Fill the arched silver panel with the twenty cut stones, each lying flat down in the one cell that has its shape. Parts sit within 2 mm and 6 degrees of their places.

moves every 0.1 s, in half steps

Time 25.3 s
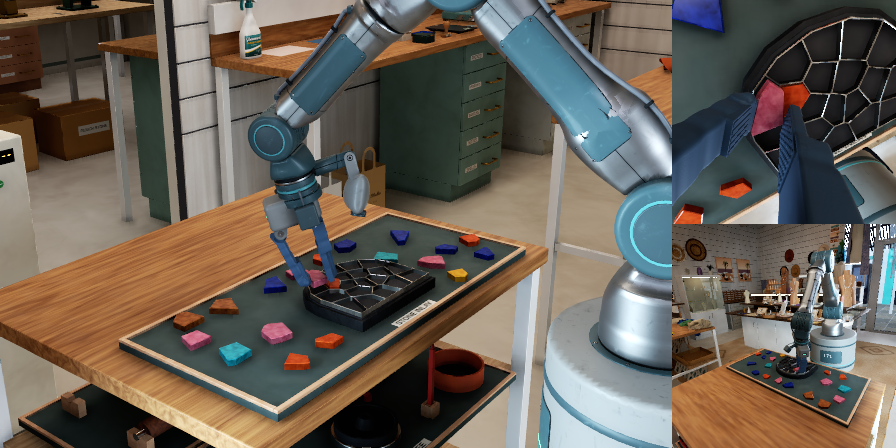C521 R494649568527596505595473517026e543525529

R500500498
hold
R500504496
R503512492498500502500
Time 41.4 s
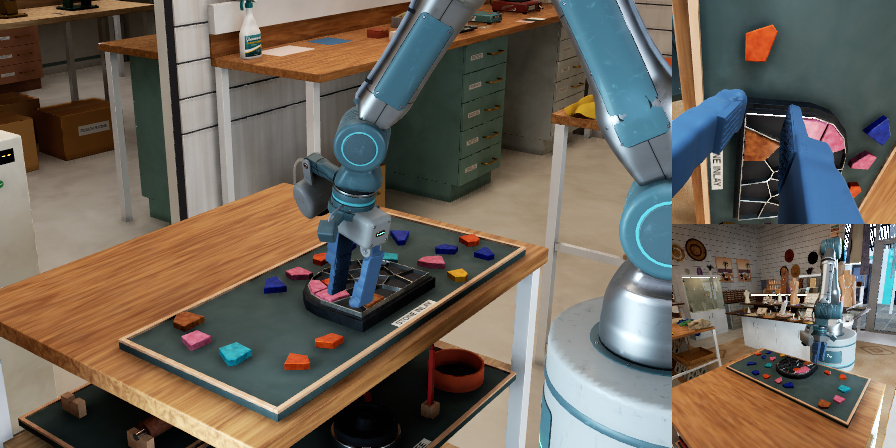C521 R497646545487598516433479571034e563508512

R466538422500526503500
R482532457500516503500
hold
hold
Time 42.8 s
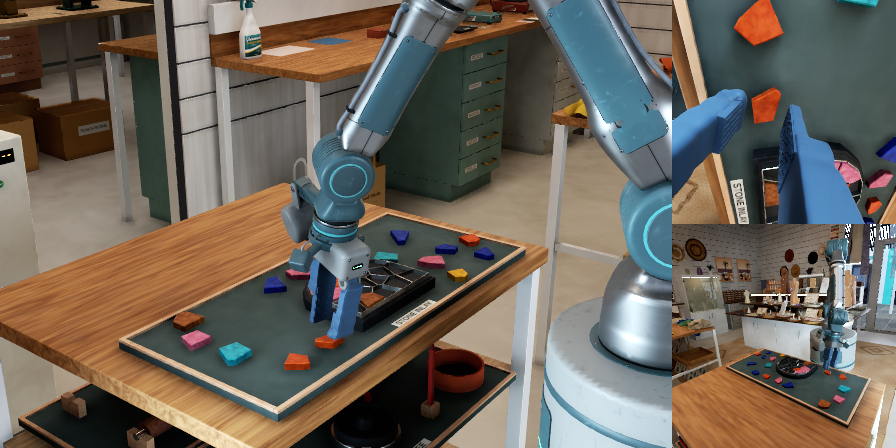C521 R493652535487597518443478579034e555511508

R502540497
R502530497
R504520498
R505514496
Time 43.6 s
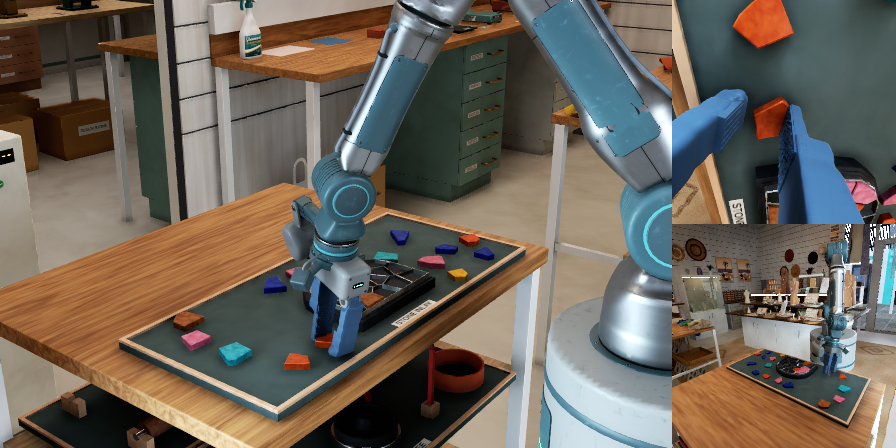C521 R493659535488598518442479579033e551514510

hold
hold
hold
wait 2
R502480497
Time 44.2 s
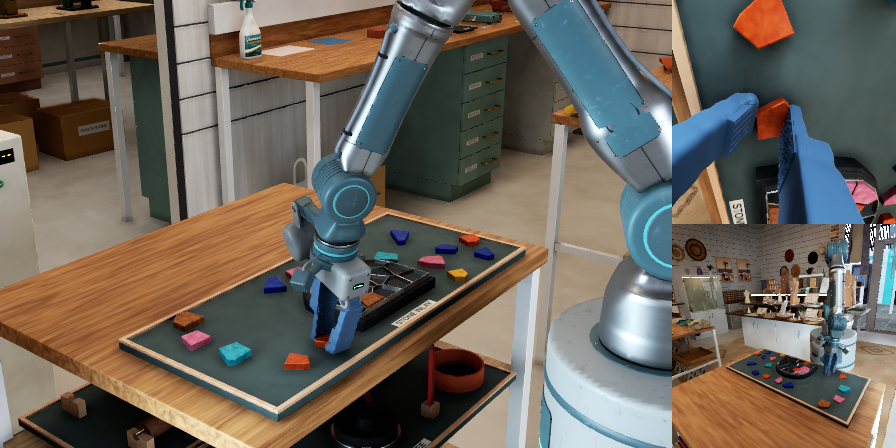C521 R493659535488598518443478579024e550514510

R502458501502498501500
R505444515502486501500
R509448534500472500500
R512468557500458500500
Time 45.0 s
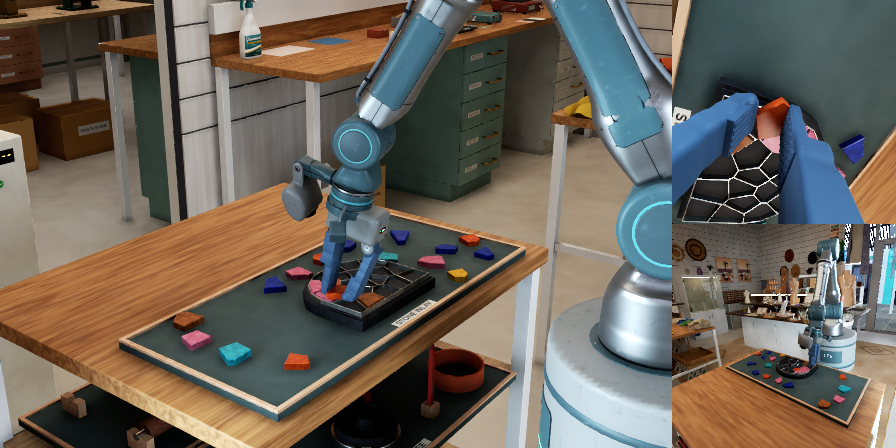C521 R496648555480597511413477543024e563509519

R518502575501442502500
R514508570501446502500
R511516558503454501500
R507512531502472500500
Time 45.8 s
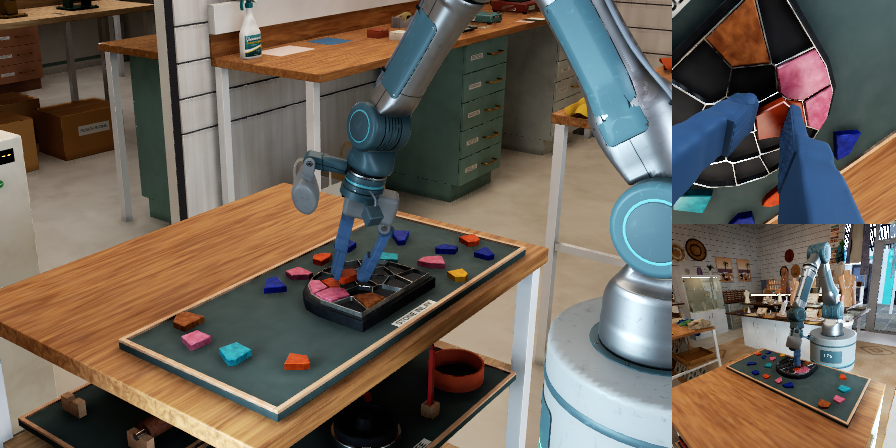C521 R499649571477597502403477504024e563512530

R502516498
R502516498
R502508496
R502504496
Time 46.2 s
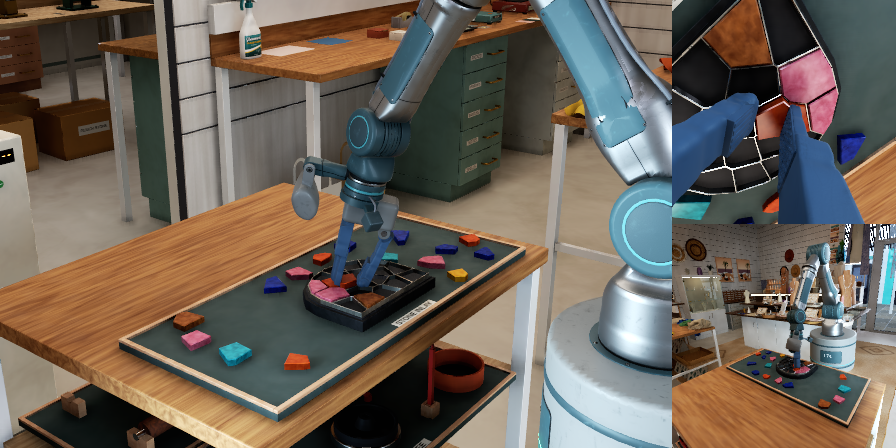C521 R499652571477597502403477504024e562513531

R502504496
hold
hold
R502502498500500500510
R502502496500500500506
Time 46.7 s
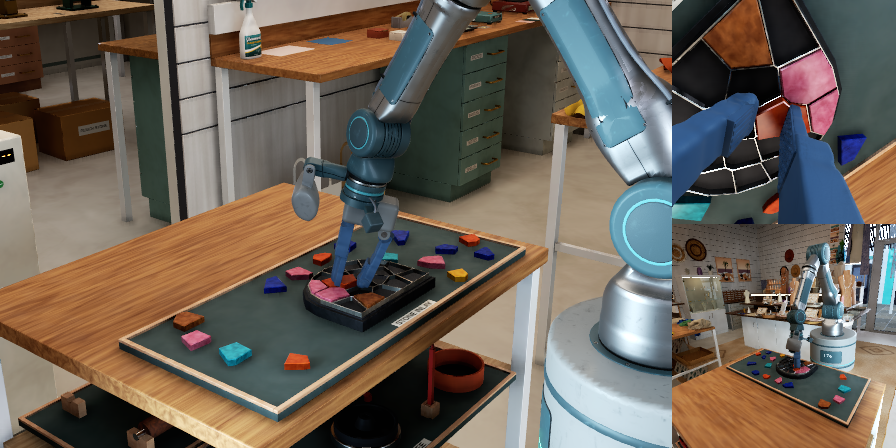C521 R499652571477597502403477504025e562513531

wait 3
R502504498
hold
hold
R500492498
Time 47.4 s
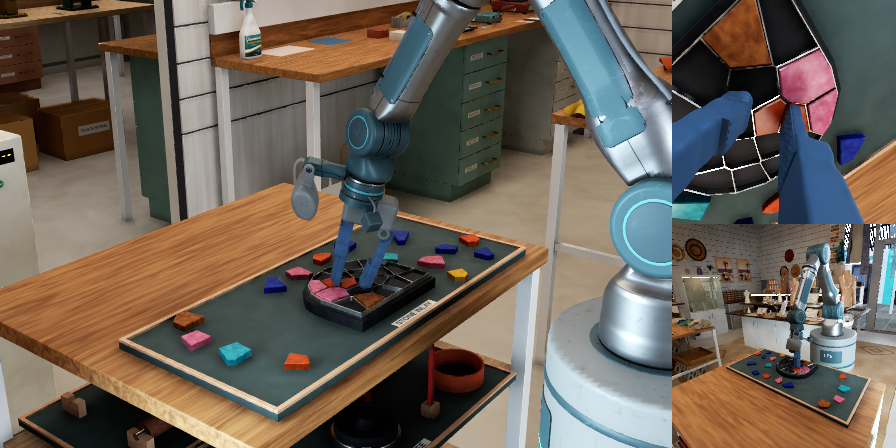C521 R499652571477597502403477504029e562513531

R493478495500502500510
R480470486502508500500
R465472472502514500500
R431484452500524498500
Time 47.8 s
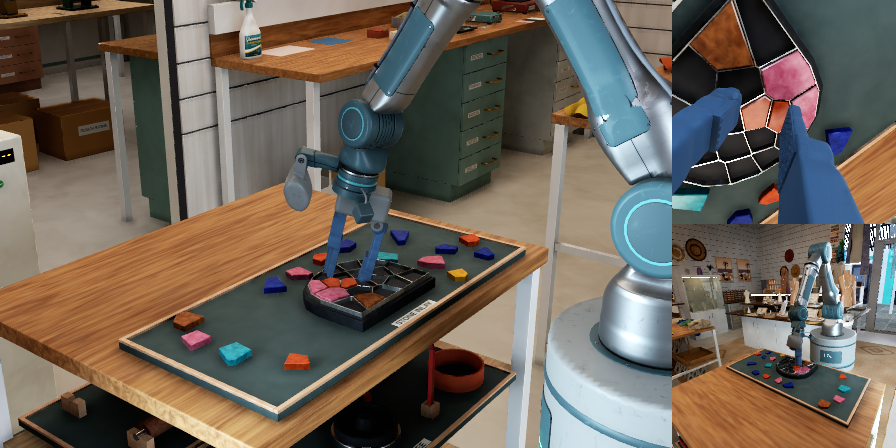C521 R495647569478597504403477509039e563512528

R401494439499534496500
R385502430499540494500
R383502428499544496500
R386500427499544496500
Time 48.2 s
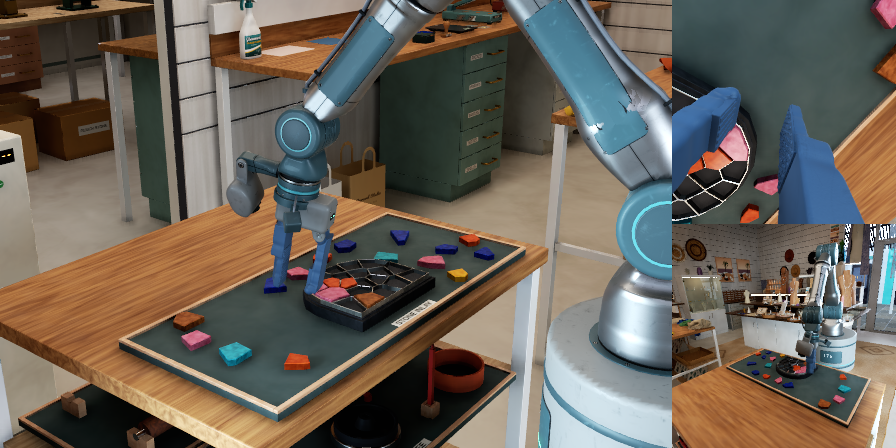C521 R473646556483598508408481534039e550517521

R386500427498542496500
R385500427497542499500
R389504430497540499500
R407520439497534500500
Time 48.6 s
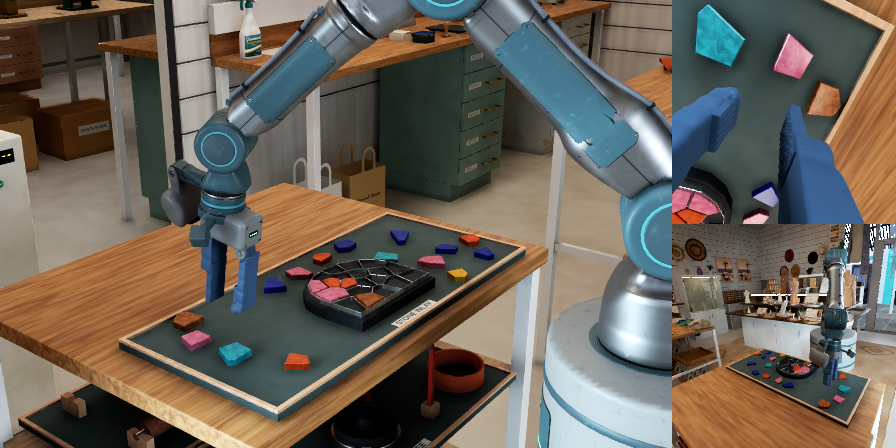C521 R450646542488599511421484560039e535527514

R429538452497526500500
R464532473499516501500
R489514489
hold
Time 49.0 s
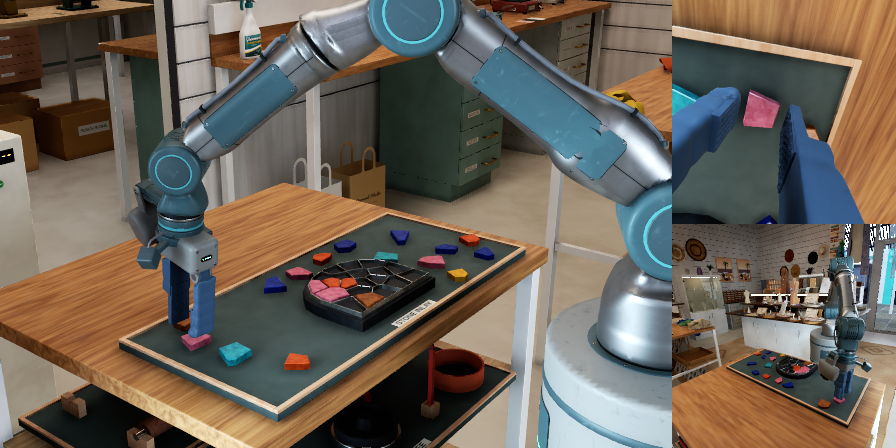C521 R440652535491599511430486570039e527535511

R504500498
hold
hold
hold
R501500499
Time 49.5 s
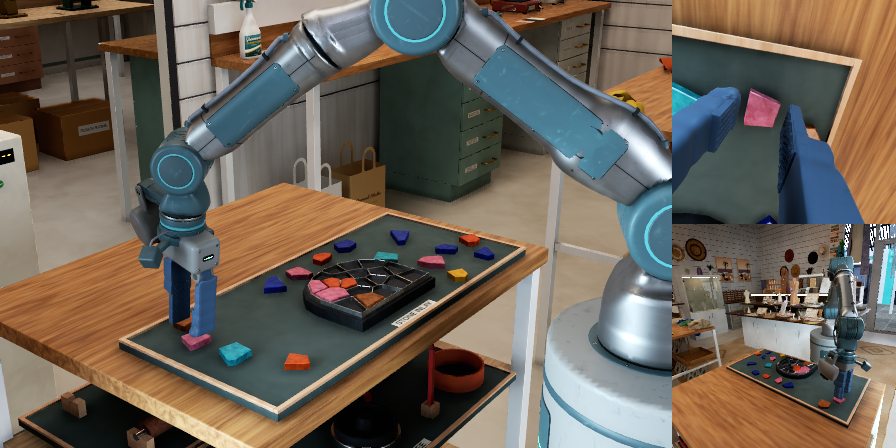C521 R440651536490599511429485569039e528535511

hold
hold
hold
R504516496
R504532496499500499500
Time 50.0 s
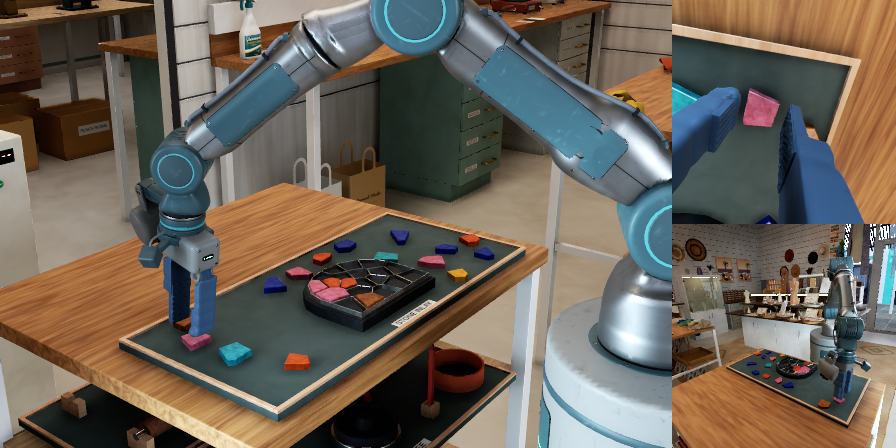C521 R440652536490599511430485569039e527535512

R504538496
R501530499
R504520498
R503512497
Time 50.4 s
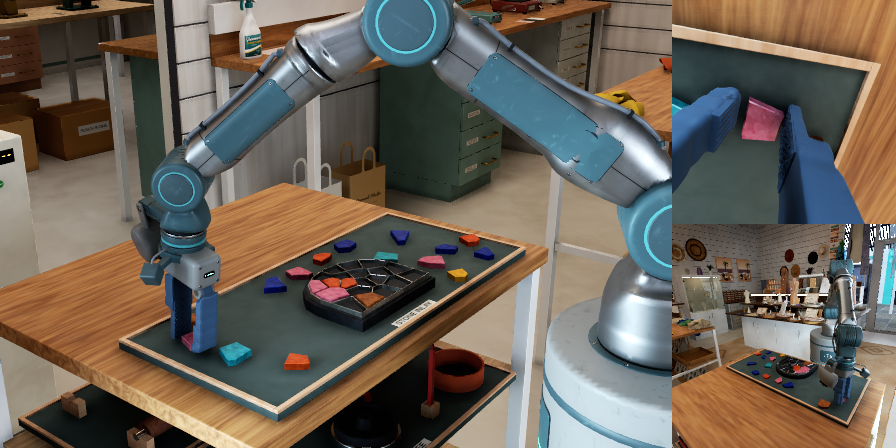C521 R440658536491599510429486569039e525539512

hold
hold
R503502497501500501480
hold
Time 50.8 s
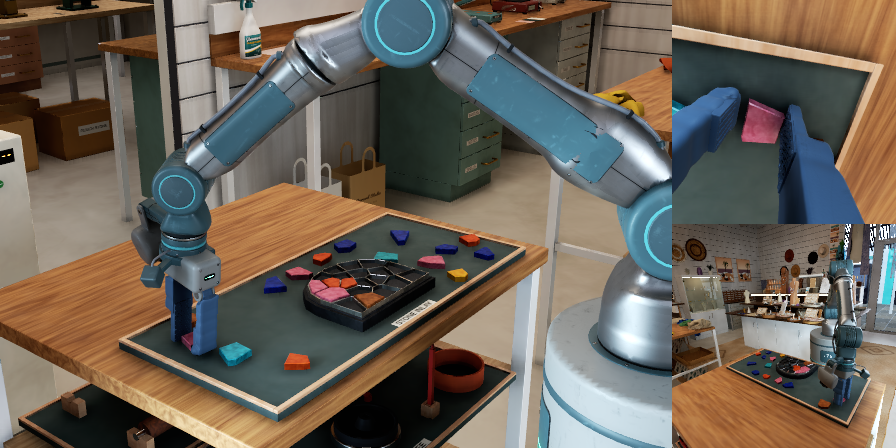C521 R440659536490599510429486569039e525539512

hold
R501500499
hold
hold
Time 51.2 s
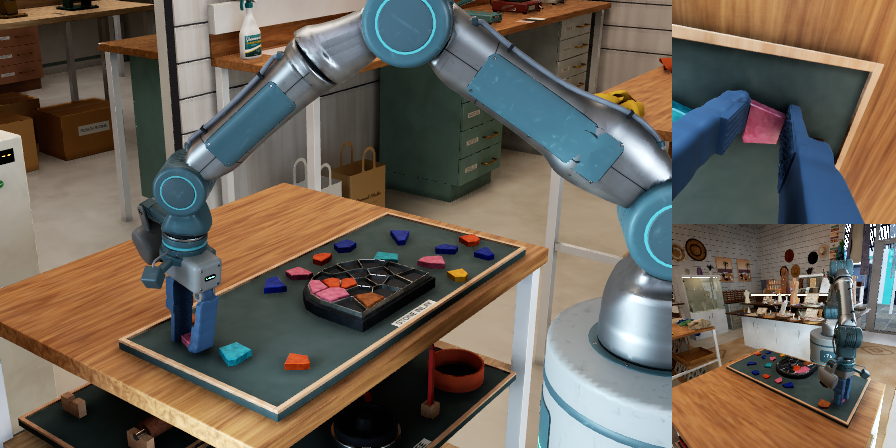C521 R440659536490599510429486569031e525539512

hold
R503476497
R504454498500498500500
R517442508500484500500
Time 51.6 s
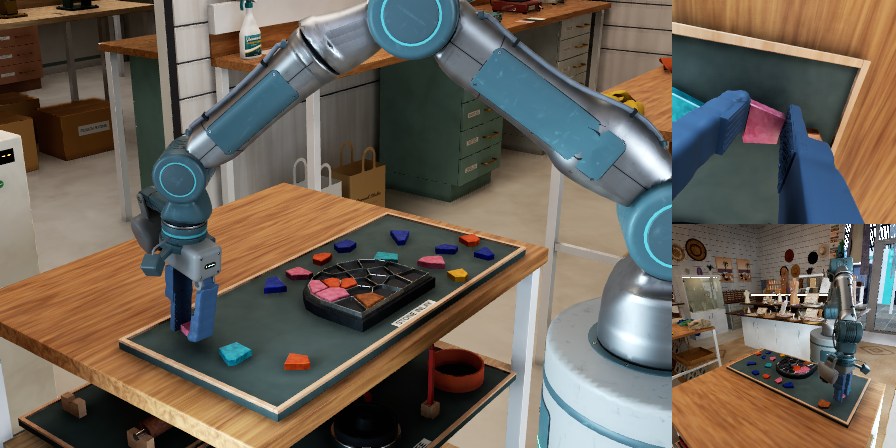C521 R441653536490599510428486568031e527536512

R534452522501462499500
R558470542500434500500
R574488555499412498500
R583500561500402500500
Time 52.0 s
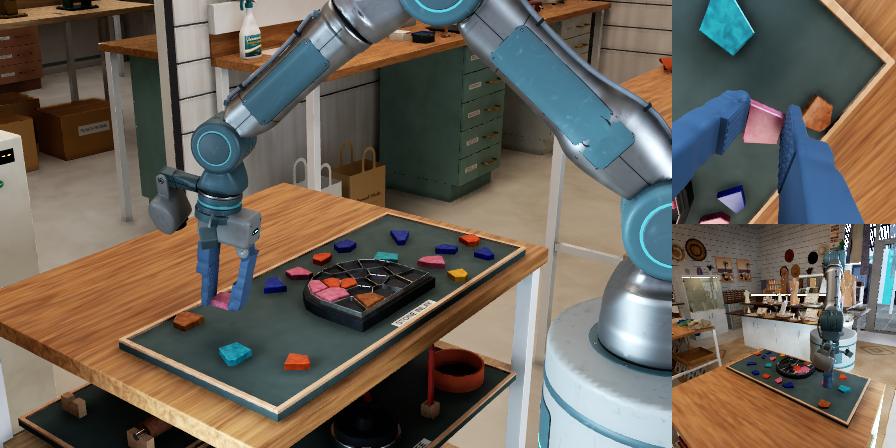C521 R453648545486599504404486526031e536527517

R582502561500398500500
R583502560500398500500
R584500563500398498500
R588500563500396498500
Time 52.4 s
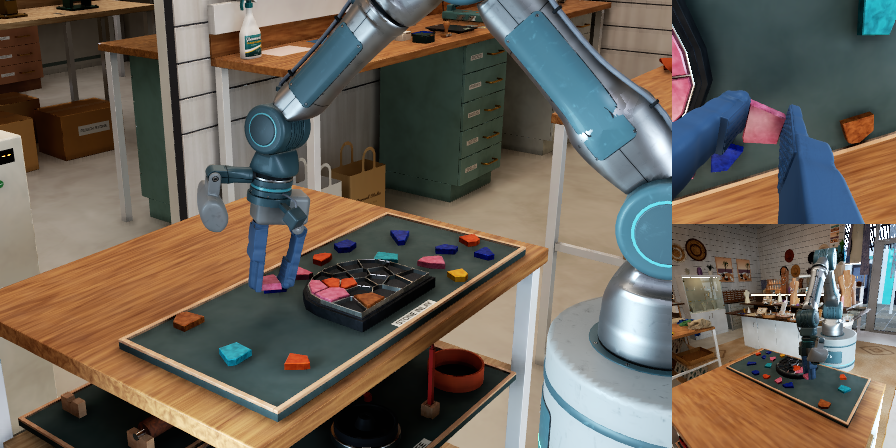C521 R469648559486599494411485457031e545522526

R591500564500392500500
R592500564500390500500
R594502568500388500500
R597500571502386499500
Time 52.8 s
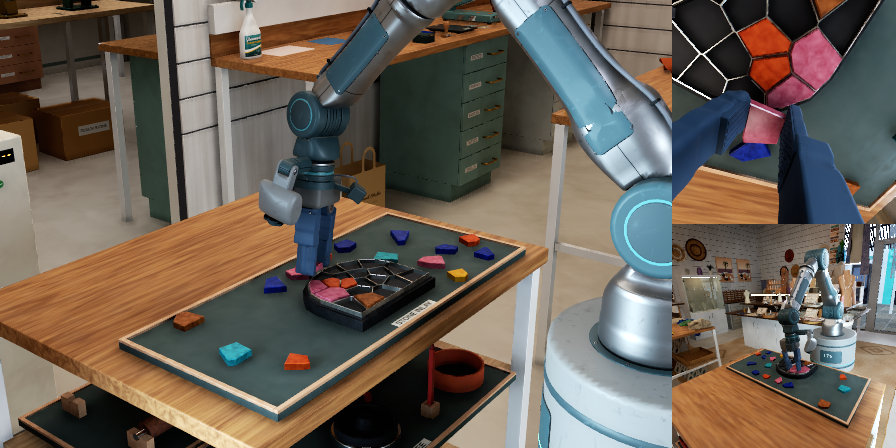C521 R488648573493599486467484407031e552521535

R598502573502386499500
R593502568501390498500
R577510557500408498500
R556514542500434498500
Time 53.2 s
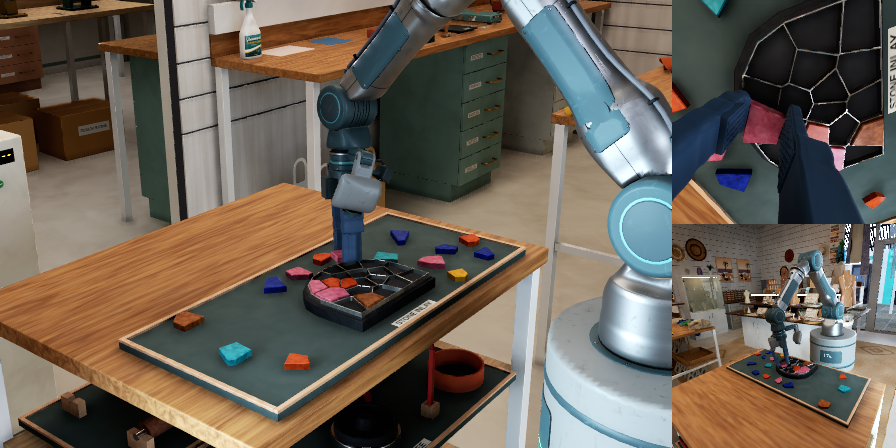C521 R505649586503599484534484407031e557522543

R530512520502464499500
hold
hold
hold
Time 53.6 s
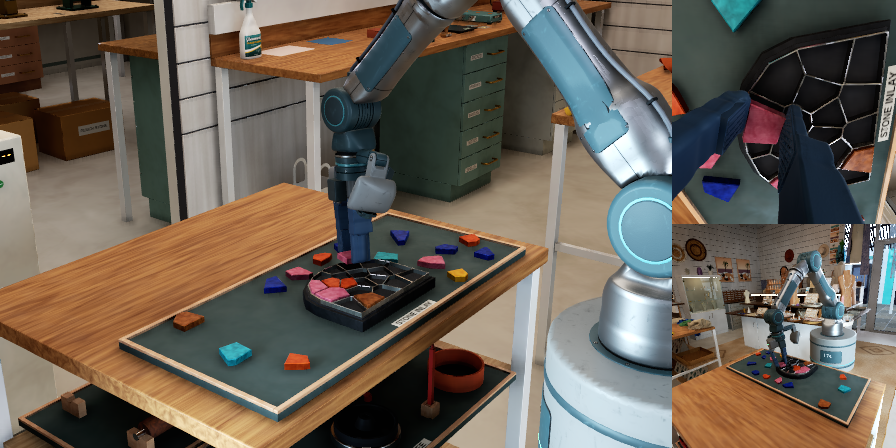C521 R507650588505599486543485411031e557522544

R503508497
R503514497
R503516497
R501510498
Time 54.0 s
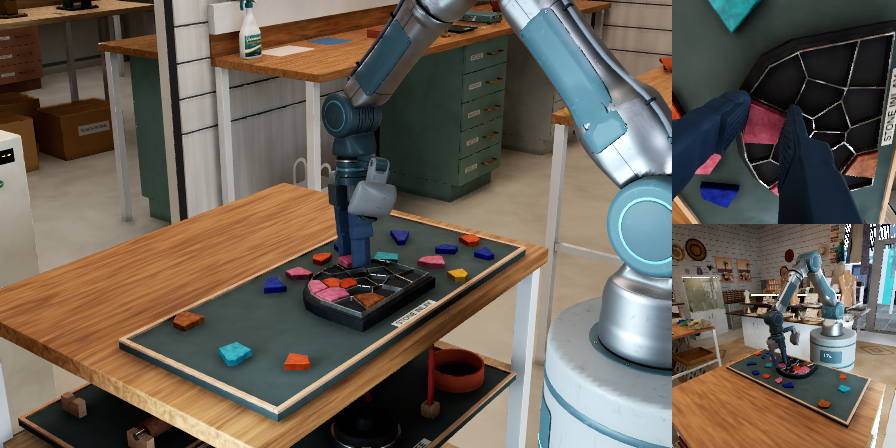C521 R507652588505599486543485411031e557523545

R501508498
R502506496
R502504496
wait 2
R502502496500498500510
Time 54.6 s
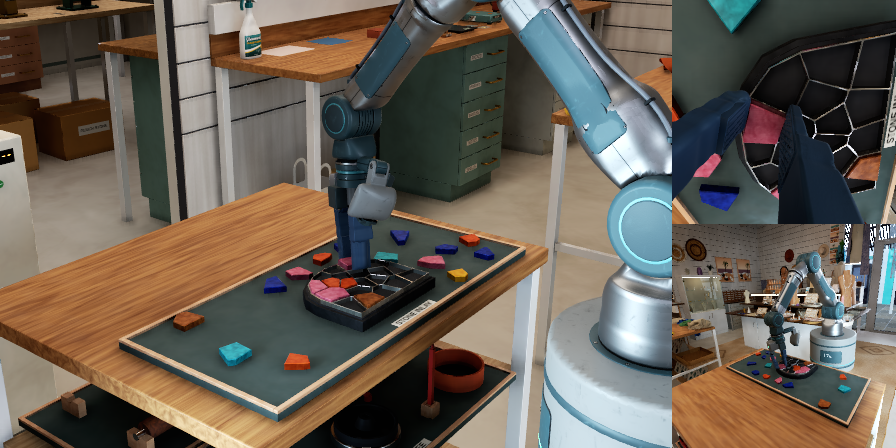C521 R507653588505599486543485411031e556524545

R502502496500498500505
hold
hold
hold
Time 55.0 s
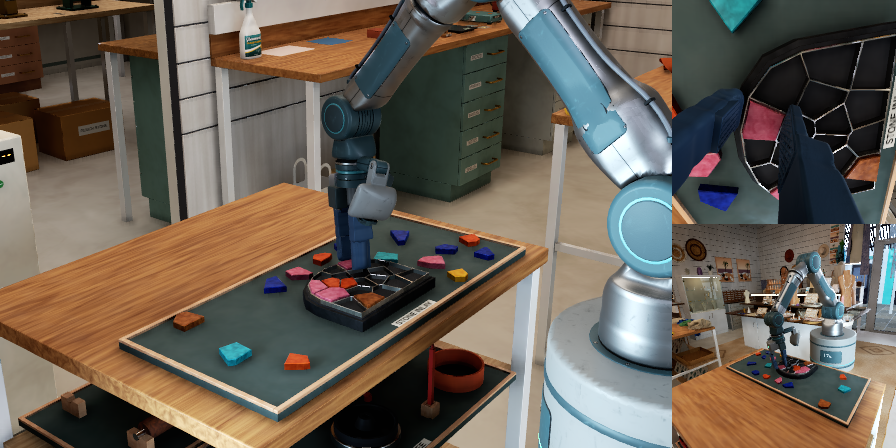C521 R507653588505599486544485411036e556524545

hold
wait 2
R502488495
R506476496500498500506
R513466515500486500500
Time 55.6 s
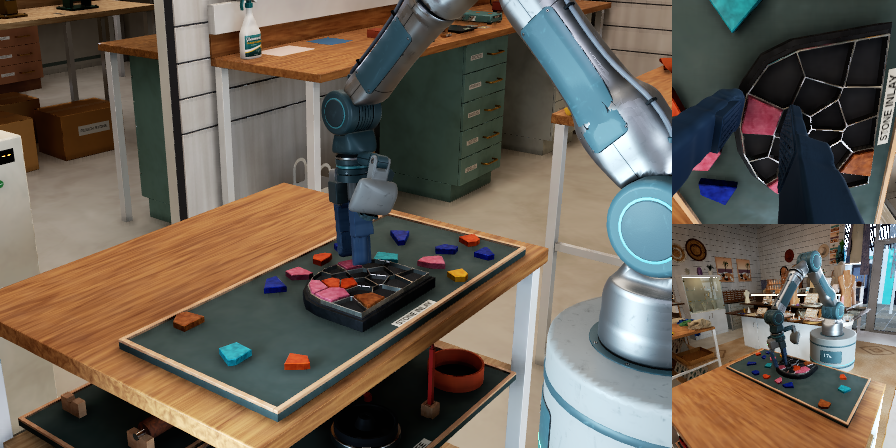C521 R508650588506599486545485412036e557523544

R524468544498468499500
R540478582498442499500
R556492611499420497500
R567500624498408496500
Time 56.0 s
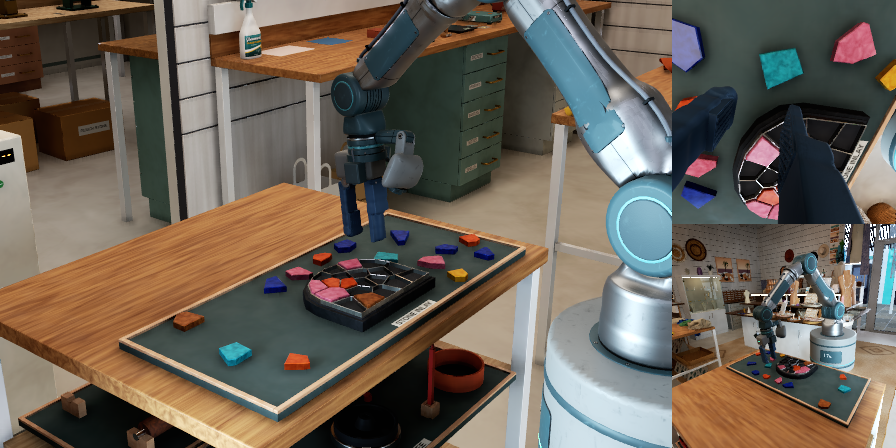C521 R516646606512599489578483440042e560525550

R569502626499406496500
R568502626500406497500
R565504624503408496500
R556516604503422497500
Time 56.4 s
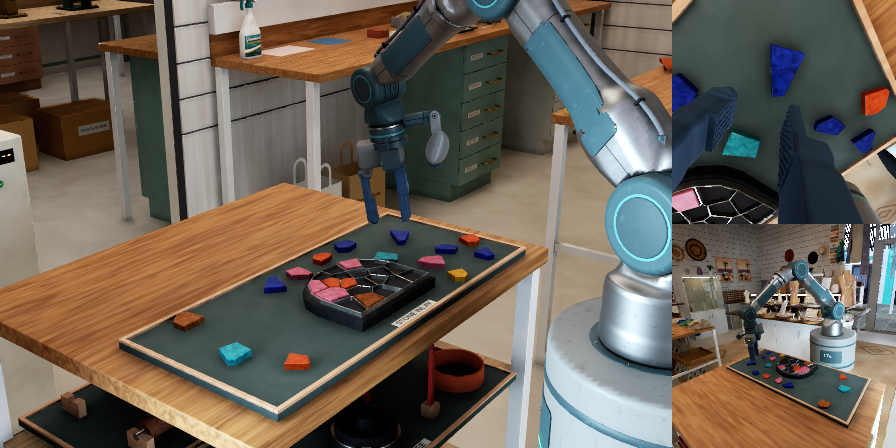C521 R529647632519598498598481500042e563532561

R543530579504440497500
R524526542502466498500
hold
hold
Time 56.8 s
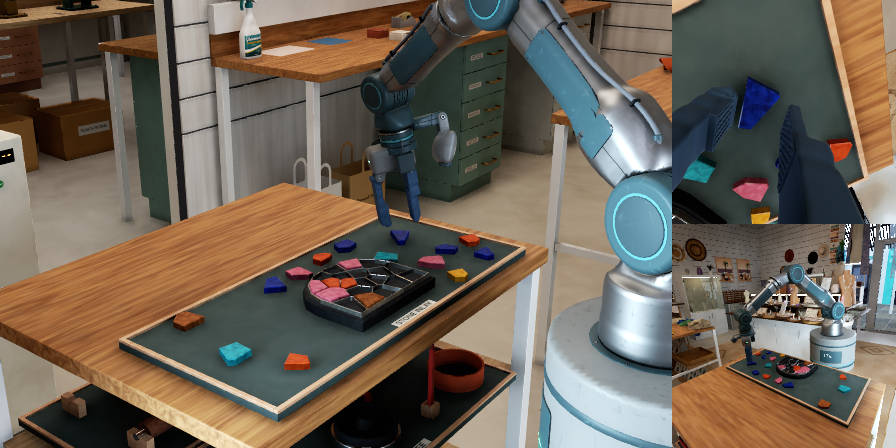C521 R533651640520598502596480520042e565536566

hold
R503502496502500500500
hold
hold
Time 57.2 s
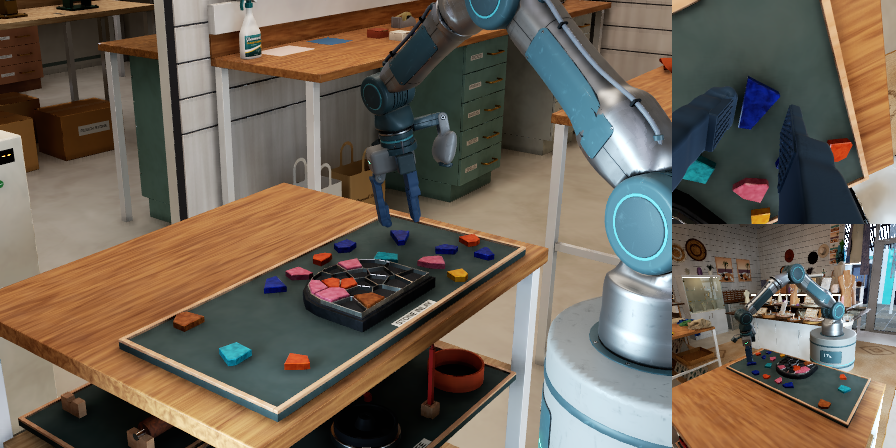C521 R533651640520598503596480520042e565536566

R501516496
R501532496
R501538496
R503530496
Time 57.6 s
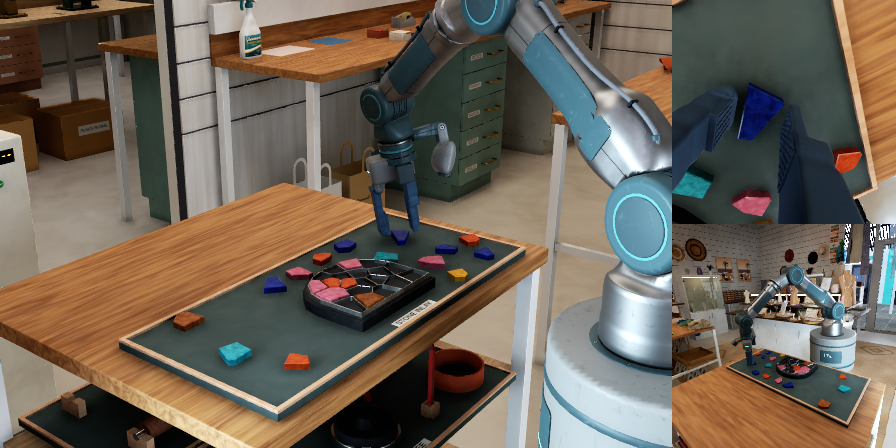C521 R533656640520598502596480520042e564538567

R503520496502500500500
R503512496
hold
hold
hold
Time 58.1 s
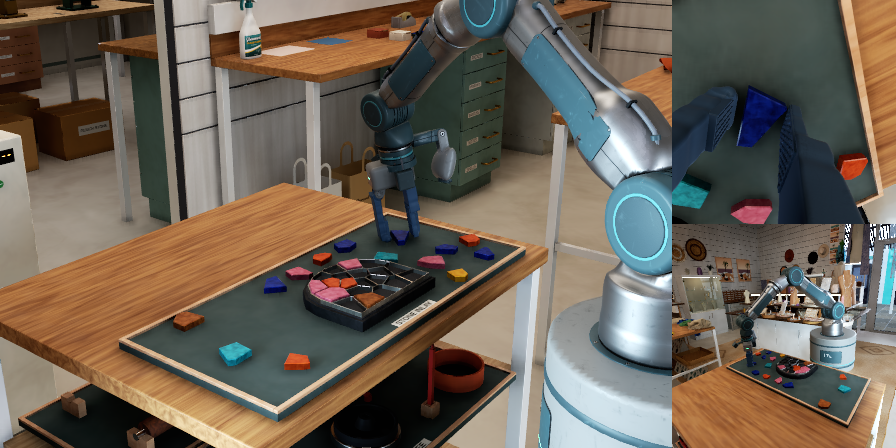C521 R533658640519598503596480520042e563539568

R503500496500500500480
hold
hold
hold
R500500498
